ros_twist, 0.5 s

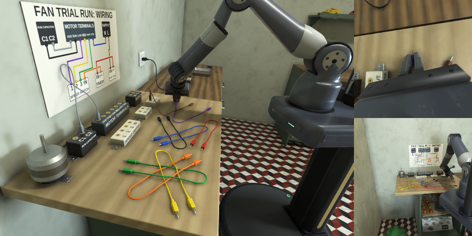R 529 -309 18, -8 -63 -77, -99 12 0, 10. Base. Camera 649 649 388, -12 -89 -44, -99 10 6

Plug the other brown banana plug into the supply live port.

twist: {linear: {x: -0.036, y: 0.020, z: -0.004}, angular: {x: 0.00, y: 0.01, z: 0.03}}
gripper: {position: 0.022}
cmd_vel: {linear: {x: 0.000, y: 0.000}, angular: {z: 0.000}}
